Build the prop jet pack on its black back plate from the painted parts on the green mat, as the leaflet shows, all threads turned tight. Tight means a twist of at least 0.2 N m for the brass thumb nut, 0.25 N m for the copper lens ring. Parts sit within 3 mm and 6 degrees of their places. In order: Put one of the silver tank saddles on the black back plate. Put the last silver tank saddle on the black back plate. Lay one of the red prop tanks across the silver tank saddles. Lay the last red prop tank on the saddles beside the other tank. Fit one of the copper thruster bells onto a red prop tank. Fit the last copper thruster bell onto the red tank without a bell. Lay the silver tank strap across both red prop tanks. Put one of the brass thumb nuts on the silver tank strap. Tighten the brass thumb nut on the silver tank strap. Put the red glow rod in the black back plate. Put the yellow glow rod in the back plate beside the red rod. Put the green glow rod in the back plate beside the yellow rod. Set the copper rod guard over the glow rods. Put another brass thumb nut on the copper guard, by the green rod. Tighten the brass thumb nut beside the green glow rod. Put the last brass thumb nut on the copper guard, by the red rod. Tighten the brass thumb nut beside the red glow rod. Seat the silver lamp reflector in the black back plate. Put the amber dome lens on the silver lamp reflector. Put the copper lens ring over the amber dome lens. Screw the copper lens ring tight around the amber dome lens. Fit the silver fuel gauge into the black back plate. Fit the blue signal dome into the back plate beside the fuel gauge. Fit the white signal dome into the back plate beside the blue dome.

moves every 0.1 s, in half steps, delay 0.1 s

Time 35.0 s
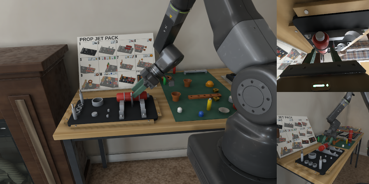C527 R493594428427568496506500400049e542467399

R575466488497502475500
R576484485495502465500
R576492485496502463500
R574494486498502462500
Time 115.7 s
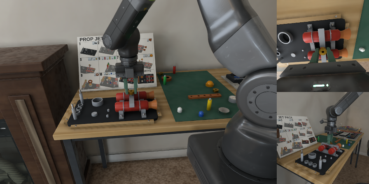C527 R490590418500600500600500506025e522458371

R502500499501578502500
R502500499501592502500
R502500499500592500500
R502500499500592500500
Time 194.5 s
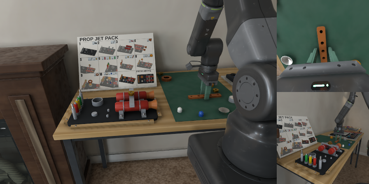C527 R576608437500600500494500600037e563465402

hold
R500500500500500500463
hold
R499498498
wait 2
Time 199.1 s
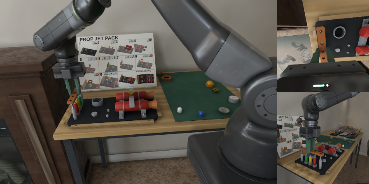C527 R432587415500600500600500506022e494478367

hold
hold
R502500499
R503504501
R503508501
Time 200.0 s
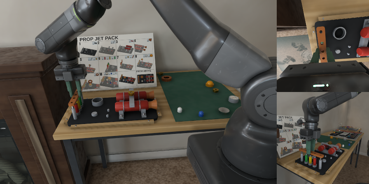C527 R432589415500600501600500506022e493479368

R502510499
R502510499
R502510499
R502508499
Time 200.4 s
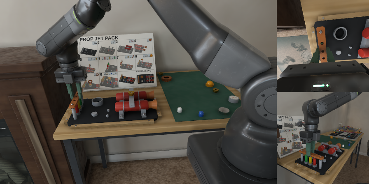C527 R432591415500600501600500506022e493480368

R502506499
hold
hold
R502500499500500500517
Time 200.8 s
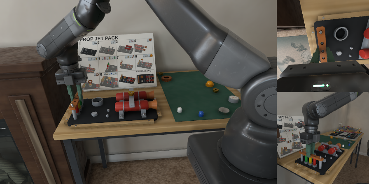C527 R432593415500600501600500506022e492481368

hold
hold
hold
hold
hold
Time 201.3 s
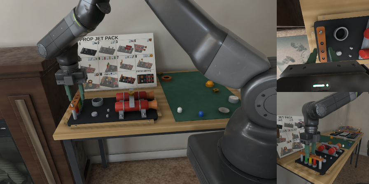C527 R432594415500600501600500506039e492481368

R508488499
R520466501
R543456507500494500500
R576466513500486500500
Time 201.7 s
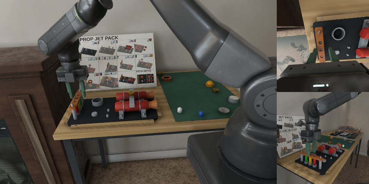C527 R435589416500600501600500506039e494479368

R597478518500478500500
R603486518500470500500
R603490518500464500500
R602494518499462498500
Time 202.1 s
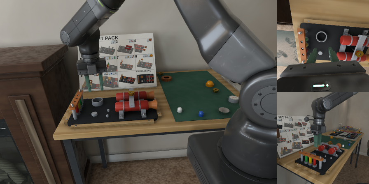C527 R453585420499600501598501522039e505468369

R602496518501462497500
R602496518502462499500
R602494518500462500500
R602496518499464498500
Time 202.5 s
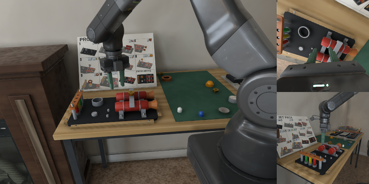C527 R478584425499600501585500552039e517461372

R602498518499464498500
R602500518500462500500
R602502518502462499500
R602504518501462497500
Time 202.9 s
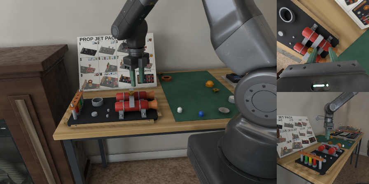C527 R497584429499600500570500572039e528457374

R602504518499462498500
R602506518500462500500
R600508519502462499500
R600508519501462497500
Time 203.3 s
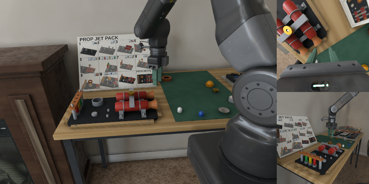C527 R522586434499600500543500590039e537455378

R600510519499462498500
R602512518500462500500
R601514516502462499500
R599514517502462499500
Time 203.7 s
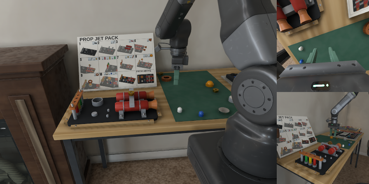C527 R544589439499600500515500599039e547455384

R599516517499462498500
R599516517499462498500
R600516519502462499500
R600516519502464499500
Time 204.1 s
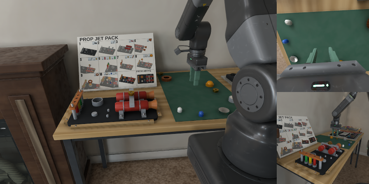C527 R566592443499600500486500599039e557457390

R599518517499468498500
R597522518499474498500
R583526515502482499500
R559530509502490499500
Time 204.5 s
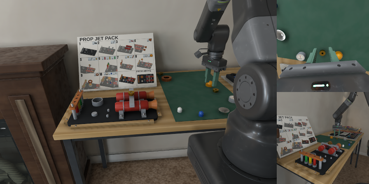C527 R585596447500600500466500594039e569461398

R534524504
R511512502
hold
hold
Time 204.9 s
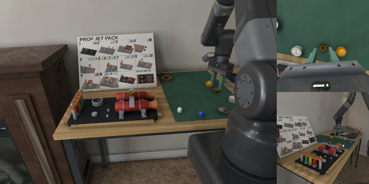C527 R594602449500600500462500593039e574465402

R499498498
hold
hold
R497500499
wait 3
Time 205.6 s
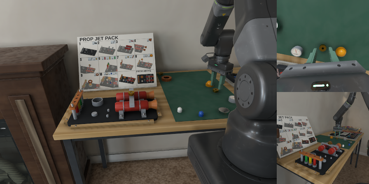C527 R593602449500600500462500593039e574465402

R497512497
R497526497
R499528498
R499520498
hold
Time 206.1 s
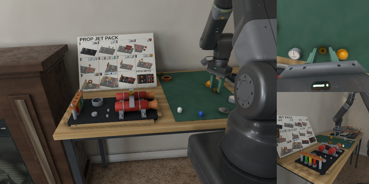C527 R593606449500600500462500593039e574468405

R499502498
hold
hold
R499498498500500500460
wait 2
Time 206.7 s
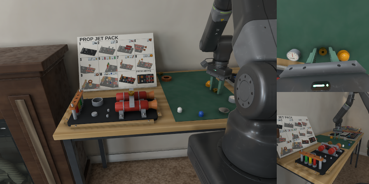C527 R593608449500600500462500593039e574469406

hold
hold
hold
R499494498
R497478497
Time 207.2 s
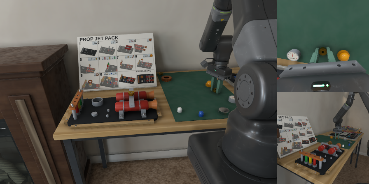C527 R593608449500600500462500593025e574469406

R488460496
R459452494500496500500
R430452491500490500500
R408462489500484500500
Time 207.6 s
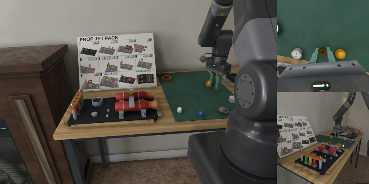C527 R589601448500600500461500592025e571464401

R399474490500480500500
R397484489500476500500
R397486489500474500500
R397488489501474502500
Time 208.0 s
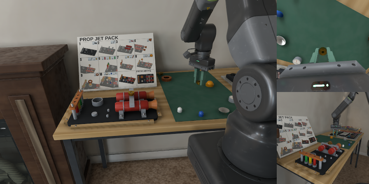C527 R568595446501600500448500585025e559459394

R396490487499476503500
R396488487498476501500
R397488489500474500500
R397488489501474502500
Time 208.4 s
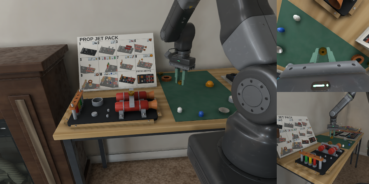C527 R547592444500600500435500576025e547458390

R397490489501474502500
R397490489501474502500
R397488489500474500500
R399488488500476500500
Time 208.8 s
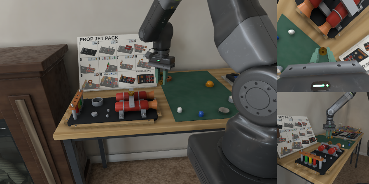C527 R521590441500600500419500559025e536459385

R399488488499476503500
R397488489499474503500
R396488487500474500500
R398488486500476500500
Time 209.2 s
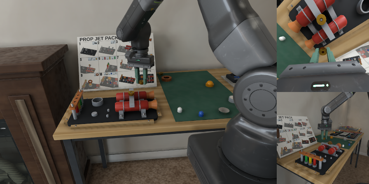C527 R501588439500600500410500545025e526461382

R399488488501474502500
R399488490501474502500
R399488488501476502500
R399488488500476500500
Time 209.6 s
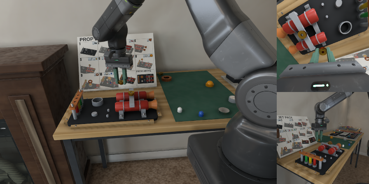C527 R478586436501600500403501526025e515466379

R399488488500474500500
R399490488499474503500
R399492488499476503500
R401494489500482500500
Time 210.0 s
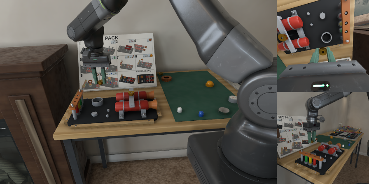C527 R452583433501600500400501504025e505473377

R410500490500490500500
R436510491501494502500
R464516495
R484510498
